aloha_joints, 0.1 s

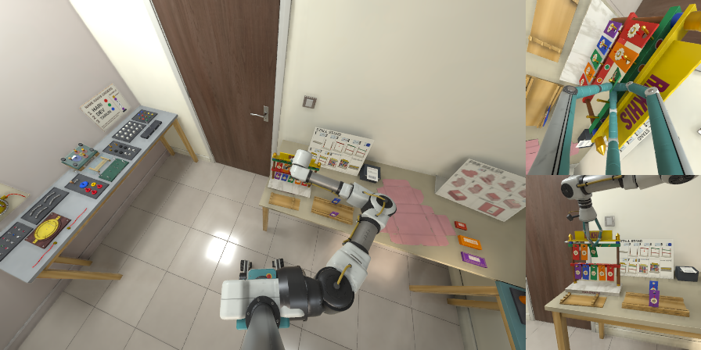R joints 79 50 -87 111 55 -81 80, 673 -241 274, 45 -11 -89, 85 -24 46, 1, tips 0 -9 200, 5 3 200, -6 3 199. Torso joints 464. Base. Camera 48 -11 1195, 53 -1 -85, -3 -100 0
[1.382, 0.868, -1.516, 1.942, 0.952, -1.416, 1.391, 0.01, 0.000, -0.009, 0.200, 0.005, 0.003, 0.200, -0.006, 0.003, 0.199, 0.464, 0.000, 0.000, 0.000]

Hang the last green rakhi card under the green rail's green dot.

[1.382, 0.868, -1.516, 1.942, 0.952, -1.416, 1.390, 0.01, 0.000, -0.010, 0.200, 0.006, 0.004, 0.200, -0.007, 0.004, 0.199, 0.464, 0.000, 0.000, 0.000]
